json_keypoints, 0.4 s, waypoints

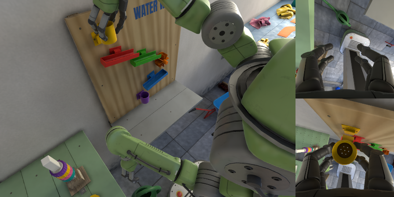R 590 160 1318, 39 13 -91, 28 -96 -2, 40, tips 19 -29 146, 18 28 146, -18 28 146, -18 -28 146. L 308 304 847, -16 -8 -98, 33 -94 2, 60, tips 19 38 146, 18 -38 146, -18 -38 146, -18 38 147. Base. Camera 101 379 1559, 52 -39 -76, -65 -76 -5
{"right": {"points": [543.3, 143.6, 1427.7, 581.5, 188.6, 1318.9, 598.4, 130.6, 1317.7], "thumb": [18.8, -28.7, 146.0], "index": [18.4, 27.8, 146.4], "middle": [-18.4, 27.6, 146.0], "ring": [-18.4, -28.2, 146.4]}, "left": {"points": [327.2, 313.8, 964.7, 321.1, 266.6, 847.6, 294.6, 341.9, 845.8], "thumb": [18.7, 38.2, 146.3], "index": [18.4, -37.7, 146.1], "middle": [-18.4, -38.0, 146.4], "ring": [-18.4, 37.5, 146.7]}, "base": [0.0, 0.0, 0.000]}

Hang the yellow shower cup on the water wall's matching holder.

{"right": {"points": [561.2, 144.2, 1433.4, 603.9, 180.4, 1324.8, 616.3, 136.5, 1324.6], "thumb": [18.7, -20.5, 143.9], "index": [18.4, 14.0, 143.3], "middle": [-18.4, 15.0, 142.7], "ring": [-18.4, -14.7, 143.1]}, "left": {"points": [327.3, 313.8, 964.6, 321.3, 266.4, 847.4, 294.6, 342.2, 845.7], "thumb": [18.7, 37.5, 146.3], "index": [18.4, -38.0, 146.1], "middle": [-18.4, -38.3, 146.4], "ring": [-18.4, 37.3, 146.7]}, "base": [-0.1, -0.1, 0.000]}
